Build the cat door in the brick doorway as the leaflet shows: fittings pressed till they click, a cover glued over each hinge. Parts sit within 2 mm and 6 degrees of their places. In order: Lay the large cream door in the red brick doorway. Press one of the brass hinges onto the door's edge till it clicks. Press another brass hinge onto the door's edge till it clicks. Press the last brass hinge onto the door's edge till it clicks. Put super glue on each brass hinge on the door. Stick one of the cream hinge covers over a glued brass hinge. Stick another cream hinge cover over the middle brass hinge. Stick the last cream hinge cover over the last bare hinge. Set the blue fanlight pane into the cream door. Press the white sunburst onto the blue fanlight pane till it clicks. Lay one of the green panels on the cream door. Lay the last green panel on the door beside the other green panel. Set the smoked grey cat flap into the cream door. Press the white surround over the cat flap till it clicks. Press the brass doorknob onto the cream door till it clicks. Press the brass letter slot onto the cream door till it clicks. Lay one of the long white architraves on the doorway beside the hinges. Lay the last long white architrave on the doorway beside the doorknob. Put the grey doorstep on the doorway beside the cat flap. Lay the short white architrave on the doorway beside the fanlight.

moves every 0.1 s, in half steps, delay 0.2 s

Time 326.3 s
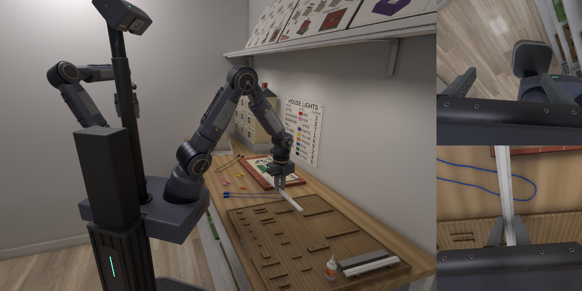C518 R561629488500600499597500526017e518508469 L375558569500600500594500465110e345500497

R475498600e497508555
R475500600
R475500602502500500500
R475498600
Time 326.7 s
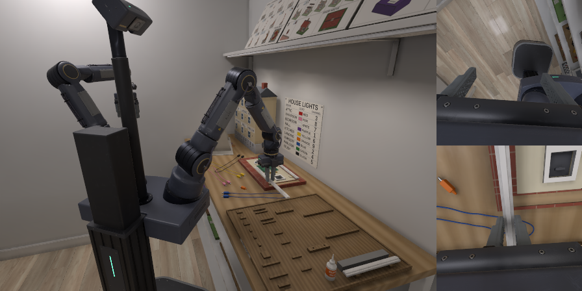C518 R555629514500600499597500525017e518510483 L375558569500600500594500465110e345500497

R475498602
R477498600
R475502600
R476508594
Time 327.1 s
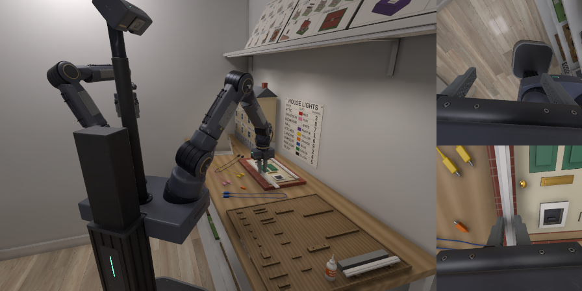C518 R551629534500600499597500525017e517513492 L375559569500600500594500465110e345500497

R480514575
R487520550
R493518525
R499512508
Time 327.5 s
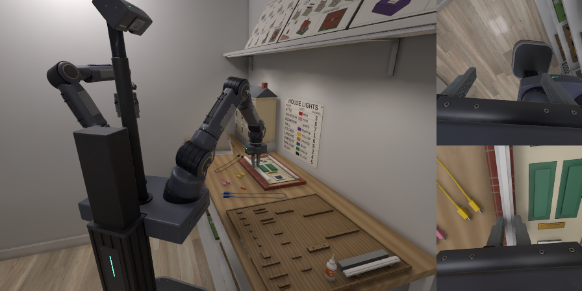C518 R546631555500600499597500525017e516520505 L375559569500600500594500465110e345500497

hold
R500500498
hold
hold
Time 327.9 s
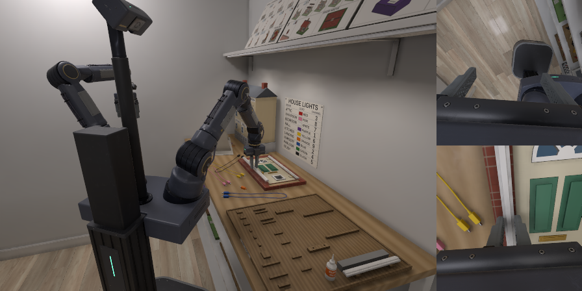C518 R545634559500600500597500525017e516523508 L375558569500600500594500465110e345500497

hold
hold
R499498496
hold
R501498496
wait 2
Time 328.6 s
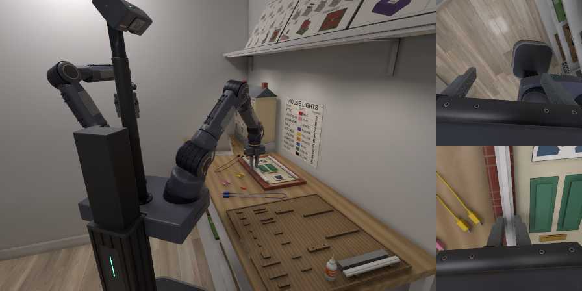C518 R545634558500600500597500525017e516522508 L375559569500600500594500465110e345500497

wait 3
R498502498
R498506498
R500508498
R500508498500502500500
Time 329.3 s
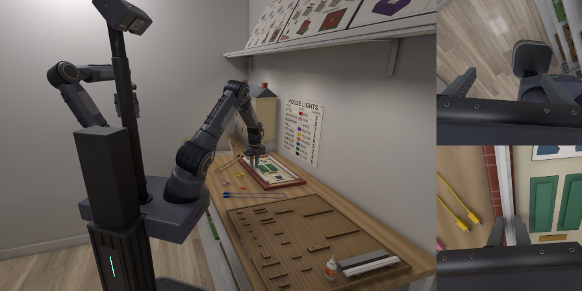C518 R545635558500600500597500525017e516523508 L375559569500600500594500465110e345500497

R498508498
R498510498
R500508498
R500504498
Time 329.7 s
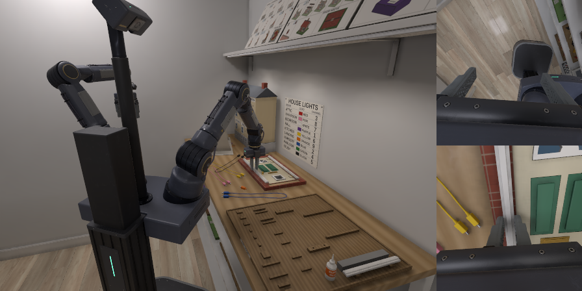C518 R545637558500600499597500525017e517524509 L375559569500600500594500465110e345500497

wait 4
R500500498500500500510
R500500498500500500507
hold
hold
hold
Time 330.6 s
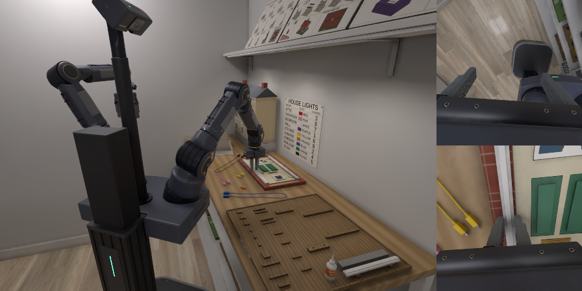C518 R545638558500600500597500524017e517524509 L375559569500600500594500465110e345500497

hold
hold
hold
R498490498
R498480498
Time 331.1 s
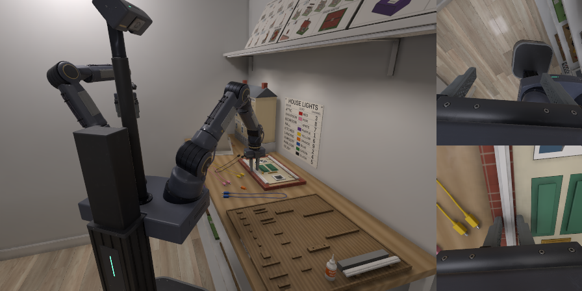C518 R545638558500600499597500524024e517524509 L375558569500600500594500465110e345500497

R500472498
R501470496
R506476483500504500500
R509488462500510500500
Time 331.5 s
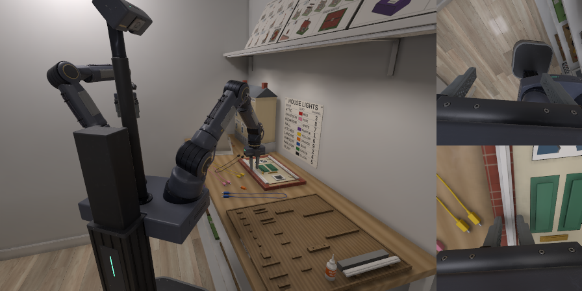C518 R545634558500600500597500524024e516522508 L375558569500600500594500465110e345500497

R520494435500516500500
R527496412500522500500
R531496399500526500500
R532496395500528500500
